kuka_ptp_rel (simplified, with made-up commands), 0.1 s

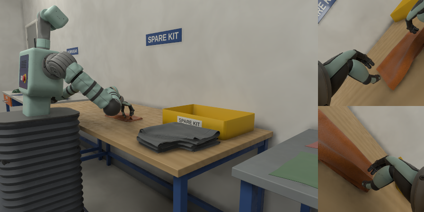R joints 45 26 -50 103 36 -101 95, 517 -57 39, 14 -1 -99, 99 -1 14, 30, tips 13 18 104, 18 61 105, 3 61 105. L joints 25 41 -30 132 37 -93 75, 468 162 116, 31 -5 -95, -94 13 -31, 30, tips 13 -18 104, 18 -61 105, 4 -61 105. Torso joints 249. Base. Camera -288 -1369 349, 63 76 -16, 77 -63 0

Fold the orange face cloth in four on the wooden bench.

R: GRIP(29.9)
L: GRIP(30.1)
